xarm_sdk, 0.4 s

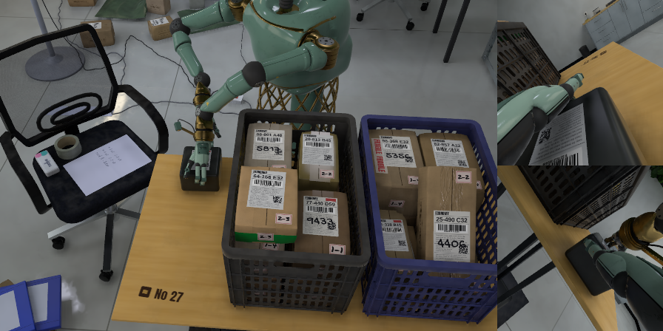R 378 -23 26, 25 18 -95, 51 81 29, 18, tips 47 87 62, 22 119 84, -1 117 96. L 517 105 45, 30 5 -95, -47 -86 -19, 0, tips 54 -80 67, 19 -68 88, 4 -70 93. Camera 1054 954 1160, -45 -51 -73, -75 66 0
right.set_servo_cartesian([378.0, -23.4, 25.8, 163.0, 6.4, 145.9])
right.set_gripper_position(190)
right.move_thumb(47.1, 87.4, 62.1)
right.move_index(22.0, 118.8, 83.7)
right.move_middle(-1.2, 117.2, 95.9)
left.set_servo_cartesian([516.6, 104.9, 44.6, -168.7, -13.8, -31.3])
left.set_gripper_position(0)
left.move_thumb(54.4, -80.3, 66.6)
left.move_index(19.1, -68.0, 87.7)
left.move_middle(3.5, -70.4, 93.0)

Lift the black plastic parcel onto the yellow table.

right.set_servo_cartesian([379.2, -20.4, 25.7, 163.9, 6.4, 146.3])
right.set_gripper_position(266)
right.move_thumb(46.9, 87.6, 62.1)
right.move_index(21.9, 117.8, 83.9)
right.move_middle(4.9, 136.7, 75.4)
left.set_servo_cartesian([514.0, 101.3, 43.9, -168.6, -13.9, -31.2])
left.move_thumb(54.8, -80.4, 66.6)
left.move_index(18.6, -62.5, 86.1)
left.move_middle(3.8, -65.9, 92.2)
